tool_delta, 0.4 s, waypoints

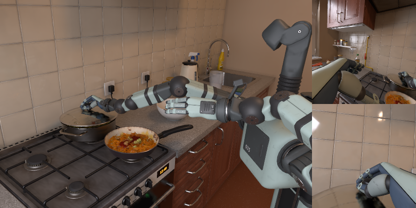R -339 470 1132, -86 49 -12, -38 -48 79, 0, tips 13 36 103, 19 42 104, 4 36 104, -8 36 47. L 90 279 695, -43 46 78, 90 30 32, 81, tips 13 10 103, 18 -89 104, 3 -89 105, -11 -90 102. Camera 629, 1 36 93, 100 -3 0

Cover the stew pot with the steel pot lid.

R504510493501499501500t501516494i499497498m500494496r500500500 L501500501500500500500
